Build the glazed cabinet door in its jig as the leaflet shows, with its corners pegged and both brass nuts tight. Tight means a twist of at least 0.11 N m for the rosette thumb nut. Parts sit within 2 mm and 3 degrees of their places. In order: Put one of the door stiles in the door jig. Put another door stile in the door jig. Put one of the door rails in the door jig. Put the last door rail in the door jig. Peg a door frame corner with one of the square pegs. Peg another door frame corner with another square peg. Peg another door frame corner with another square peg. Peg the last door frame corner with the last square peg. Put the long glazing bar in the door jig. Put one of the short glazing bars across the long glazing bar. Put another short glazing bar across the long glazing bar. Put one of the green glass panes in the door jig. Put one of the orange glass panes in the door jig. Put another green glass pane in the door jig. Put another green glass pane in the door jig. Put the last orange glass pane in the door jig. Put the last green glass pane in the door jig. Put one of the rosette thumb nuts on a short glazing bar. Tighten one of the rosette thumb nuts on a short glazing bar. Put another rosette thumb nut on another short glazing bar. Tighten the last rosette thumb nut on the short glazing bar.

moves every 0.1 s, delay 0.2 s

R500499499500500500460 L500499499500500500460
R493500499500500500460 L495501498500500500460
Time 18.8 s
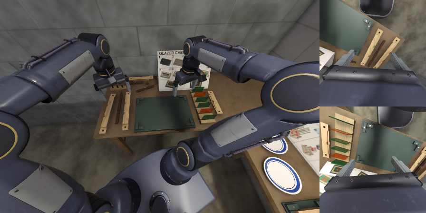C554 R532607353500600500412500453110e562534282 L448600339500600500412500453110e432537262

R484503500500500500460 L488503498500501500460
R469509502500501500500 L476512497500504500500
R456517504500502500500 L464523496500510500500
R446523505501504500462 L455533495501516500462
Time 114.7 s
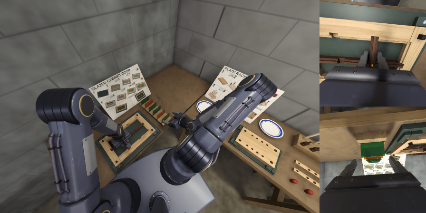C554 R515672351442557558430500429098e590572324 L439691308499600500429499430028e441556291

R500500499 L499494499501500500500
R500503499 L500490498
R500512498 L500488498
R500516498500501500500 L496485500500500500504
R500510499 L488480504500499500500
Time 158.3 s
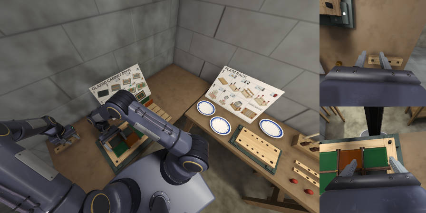C554 R435679305541581458429499430098e468577312 L359677308500600500429500429039e395559269

R531500553522500521500
R529500554526500525500
R527500553527500526500
R527498553527500526500
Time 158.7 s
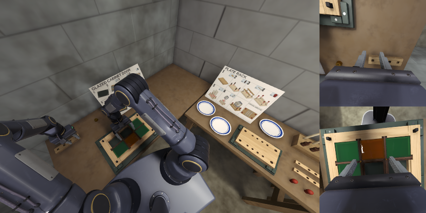C554 R448679329514598485429499430098e483559315 L359677308500600500429500429039e394559269

R528497553527500526500
R527497552527500526500
R526496552527500526500
R527495552526500526500
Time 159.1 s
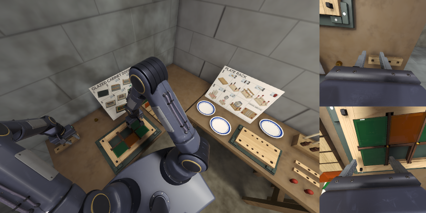C554 R459679351476594523429499429098e496551317 L359677308500600500429500429039e394559269

R530494554526501526500
R532495553523501522500
R532497550517500516500
R527500541510500510500
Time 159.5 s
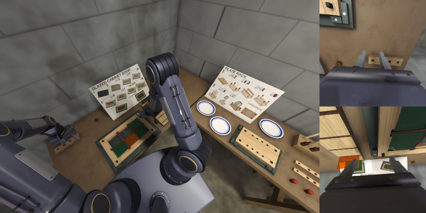C554 R471677373447567552429500429098e506559334 L359677308500600500429500429039e394559269

R520503528
R512502515502500501500
hold
R501500500
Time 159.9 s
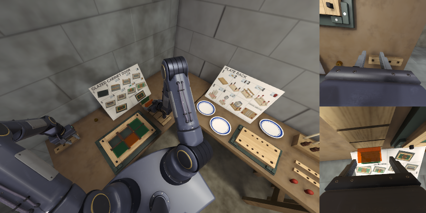C554 R480677386442557558429500429098e516566343 L359677308500600500429500429039e394559269

hold
hold
R496503503
R491508508
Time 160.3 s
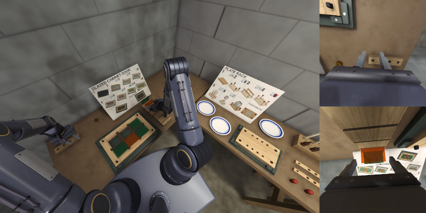C554 R480677387442557558429500429098e516566343 L359677308500600500429500429039e394559269

R489510509
R492507507
R496503503
hold
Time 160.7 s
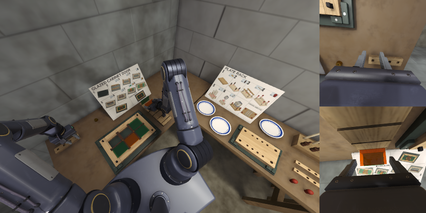C554 R477681390442557558429500429098e513570345 L359677308500600500429500429039e394559269

hold
R501500500500500500482
hold
hold
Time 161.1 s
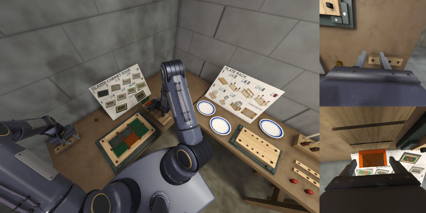C554 R476681390442557558429500429098e513570345 L359677308500600500429500429039e394559269

R500499499
hold
hold
R501499499500500501495
hold
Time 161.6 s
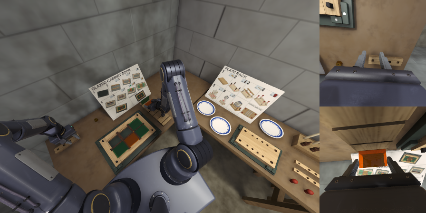C554 R476682390442557558429500429084e513571345 L359677308500600500429500429039e394559269

hold
R501496499
R501492499
R500488500
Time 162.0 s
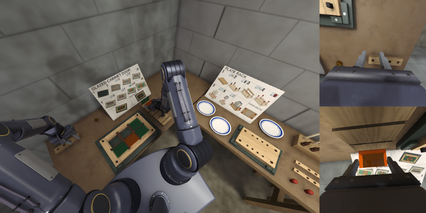C554 R476681390441557558429499429084e513570345 L359677308500600500429500429039e394559269

R500486500
R501483499
R500482498
R494481493500500499500e497483486
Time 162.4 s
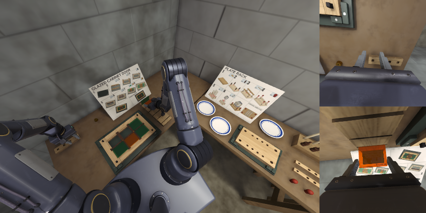C554 R476677390441557558429499429084e515565342 L359677308500600500429500429039e394559269

R486482484498500497500e490480480
R476486470492500492500e483473470
R468492460485500486500e477470461
R466498456479500480500e477474460
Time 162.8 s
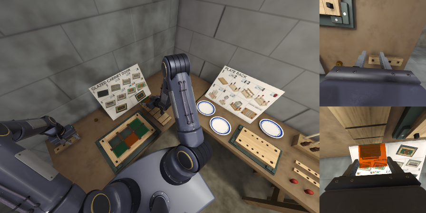C554 R472669386443560557429500429084e512556333 L359677308500600500429500429039e394559269

R468501456476500476500
R471502457475500474500
R473502457474500474500
R472503455473500474500
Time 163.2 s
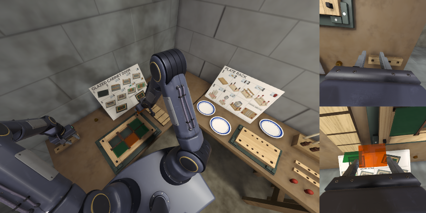C554 R456669366470591530429500429084e504549321 L359677308500600500429500429039e394559269

R471503454473500474500
R470506453473500474500
R470510452473500474500
R473518458478500479500
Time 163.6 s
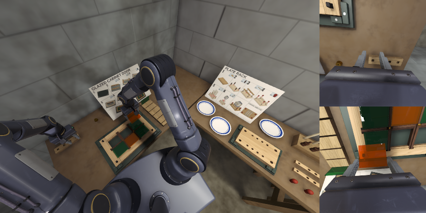C554 R444670346508599492429500430084e491559324 L359677308500600500429500429039e394559269

R476525464484500485500
R485527477491500492500
R493523488496500497500
R499514496
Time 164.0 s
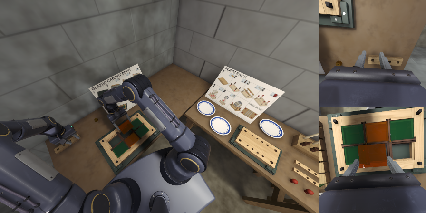C554 R434678332530590469429500430084e474581325 L359677308500600500429500429039e395559269

hold
hold
hold
hold
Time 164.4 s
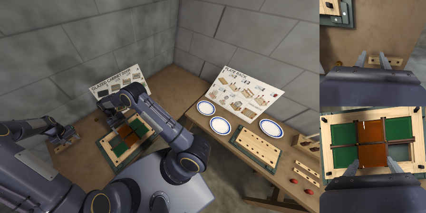C554 R433683331531589468429500430084e473584325 L359677308500600500429500429039e394559269

hold
R502500500
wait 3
R502500500500500499500
R502501500
R501502499
R501503499
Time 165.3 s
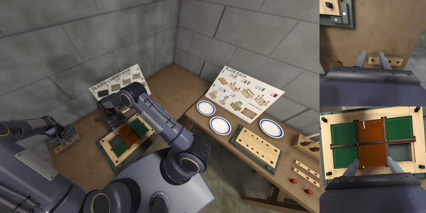C554 R434684331532589468429500430084e473584325 L359677308500600500429500429039e394559269

R501503499
R502503499
R503502498
hold
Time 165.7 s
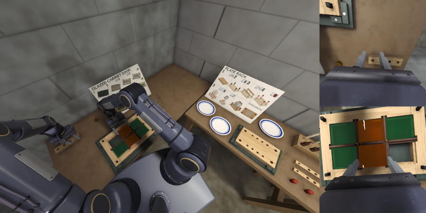C554 R434686331532589468429500430084e472585325 L359677308500600500429500429039e394559269

R503500498
hold
hold
hold
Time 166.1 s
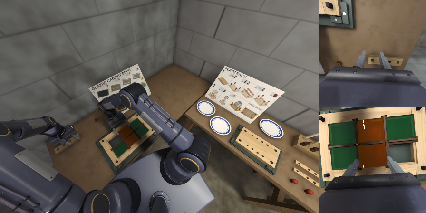C554 R434686330532589468429500430084e472585325 L359677308500600500429500429039e394559269

R502500499500500499510
R502500499500500500507
hold
hold
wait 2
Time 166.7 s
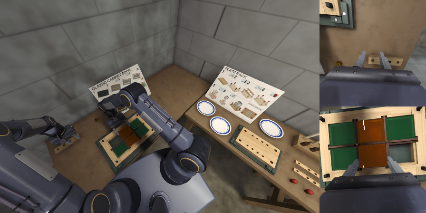C554 R434686330532589468429500430091e473585325 L359677308500600500429500429039e394559269

R501498499 L496498501500498500500
R501493499 L487497504500496500500
R500489500 L477499506500487500500
R501486500 L472503507500474500500
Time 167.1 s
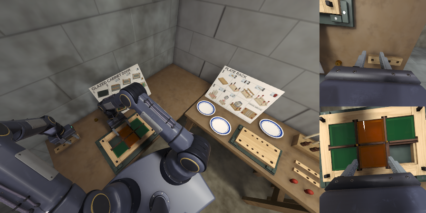C554 R434685330532589467429500430091e473584325 L356676309500600500431500427039e393560269

R505486506500500500507 L470506508500464501500
R513488516501500501500 L474507508500461501500
R522492531507500507500 L475507507500460500500
R529496544516500516500 L476507506500460500500
